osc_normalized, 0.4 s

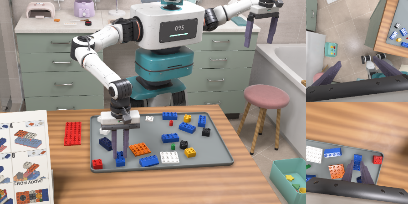R 531 -474 36, 0 0 -100, -34 -94 0, 25. L 364 288 297, 0 0 -100, 0 -100 0, 128. Base. Camera 1511 -936 838, -75 45 -48, 49 87 5

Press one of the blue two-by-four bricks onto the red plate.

[-0.048, -0.018, 0.192, 0.000, 0.000, 0.000, 1.00, 0.000, 0.000, 0.000, 0.000, 0.000, 0.000, -1.00, 0.000, 0.000, 0.000]
